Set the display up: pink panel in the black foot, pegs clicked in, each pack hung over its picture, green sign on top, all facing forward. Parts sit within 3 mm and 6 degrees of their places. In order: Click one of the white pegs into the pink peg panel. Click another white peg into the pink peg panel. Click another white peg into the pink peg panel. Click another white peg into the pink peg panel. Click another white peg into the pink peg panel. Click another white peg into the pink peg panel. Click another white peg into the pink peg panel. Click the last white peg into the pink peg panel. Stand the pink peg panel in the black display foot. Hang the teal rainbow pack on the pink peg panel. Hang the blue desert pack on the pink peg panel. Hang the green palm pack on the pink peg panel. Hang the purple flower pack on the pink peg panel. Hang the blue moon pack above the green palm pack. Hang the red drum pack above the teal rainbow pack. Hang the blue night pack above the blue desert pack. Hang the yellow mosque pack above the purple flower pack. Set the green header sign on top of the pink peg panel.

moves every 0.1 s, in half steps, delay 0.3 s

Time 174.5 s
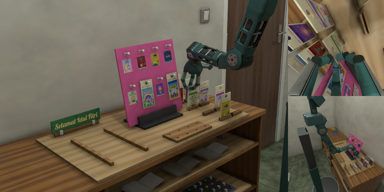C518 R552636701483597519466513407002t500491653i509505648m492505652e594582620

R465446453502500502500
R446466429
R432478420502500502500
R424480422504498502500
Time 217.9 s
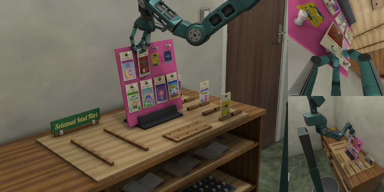C518 R488576669465593509462494408013t500491653i524514653m492504653e552556623

R545512479
R542534491
R528550503498500498500
R512556512496500498500
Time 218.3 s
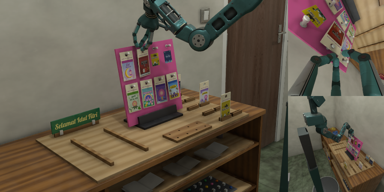C518 R492572666459590517459499409013t500491653i524514652m492504653e556562619

R495544520
R483528526
R479512525
R484506516
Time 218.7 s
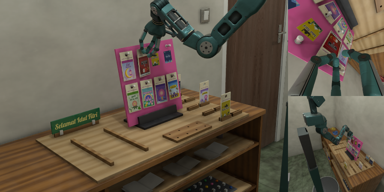C518 R498581665460590516459498409013t500491653i524514652m492504653e563568618

R492500508
R502498500
R527492477
R555486461500500498500
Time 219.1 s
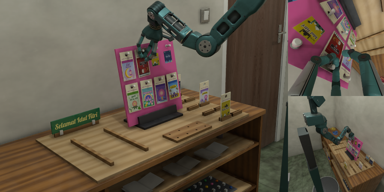C518 R495585670460590516459498409013t500491653i524514653m492504653e562567620

R578486486
R591490524502498496500
R593492552
R590494564500498496500
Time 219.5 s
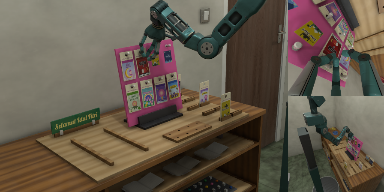C518 R500584666461590516459498409013t500491653i524514652m492504653e565570618

R588496566500498496500
R588496564502498496500
R588494562502500496500
R586492564502500496500
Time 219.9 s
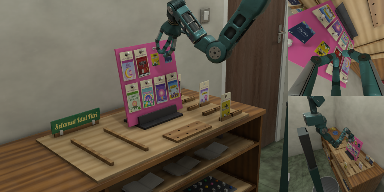C518 R517582673462591517460500408013t500491653i524514652m492504653e574574621

R580492570502498496500
R570490580502498496500
R548488591502498496500
R523484599502500496500
